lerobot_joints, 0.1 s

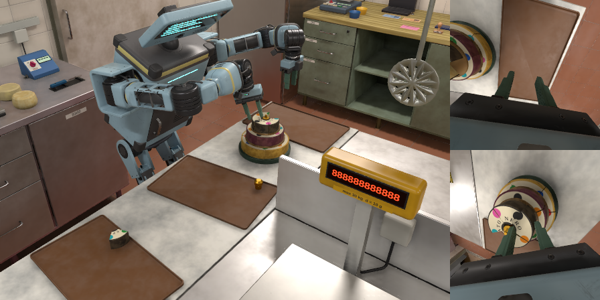R joints 120 -2 -88 96 82 -85 -21, 425 126 165, 27 15 -95, -83 -47 -31, 39. L joints 120 71 -79 111 99 -106 41, 425 384 212, 0 0 -100, 1 100 0, 44. Torso joints 447. Base. Camera 1330 -1153 1003, -54 65 -54, 77 64 -1
{"right_j1.pos": 120.0, "right_j2.pos": -1.5, "right_j3.pos": -87.6, "right_j4.pos": 95.7, "right_j5.pos": 81.5, "right_j6.pos": -84.8, "right_j7.pos": -21.2, "right_grip.pos": 36, "left_j1.pos": 120.1, "left_j2.pos": 70.7, "left_j3.pos": -79.2, "left_j4.pos": 110.7, "left_j5.pos": 99.4, "left_j6.pos": -106.3, "left_j7.pos": 40.9, "left_grip.pos": 40, "t1.pos": 447.0, "forward.pos": 0.0, "left.pos": 0.0, "turn_left.pos": 0.0}

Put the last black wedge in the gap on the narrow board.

{"right_j1.pos": 120.2, "right_j2.pos": -1.1, "right_j3.pos": -87.3, "right_j4.pos": 96.1, "right_j5.pos": 81.8, "right_j6.pos": -85.1, "right_j7.pos": -21.3, "right_grip.pos": 36, "left_j1.pos": 120.1, "left_j2.pos": 70.7, "left_j3.pos": -79.2, "left_j4.pos": 110.7, "left_j5.pos": 99.4, "left_j6.pos": -106.3, "left_j7.pos": 40.9, "left_grip.pos": 40, "t1.pos": 447.0, "forward.pos": 0.1, "left.pos": 0.1, "turn_left.pos": 0.0}
